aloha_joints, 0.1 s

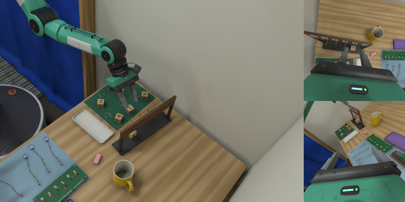R joints 16 14 17 91 70 -93 127, 616 -289 1024, 37 81 -45, 82 -51 -24, 110. L joints 49 -8 3 57 -1 -73 168, 860 148 1039, 54 -14 -83, -25 -97 0, 38. Torso joints 816. Camera 1202 -455 1963, -24 56 -79, 83 55 14
[0.856, -0.142, 0.049, 0.998, -0.010, -1.271, 2.928, 0.34, 0.284, 0.238, 0.291, 1.592, 1.230, -1.617, 2.220, 1.00, 0.816]

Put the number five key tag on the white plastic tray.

[0.861, -0.142, 0.046, 1.002, -0.010, -1.280, 2.931, 0.34, 0.289, 0.238, 0.294, 1.601, 1.229, -1.626, 2.232, 1.00, 0.791]
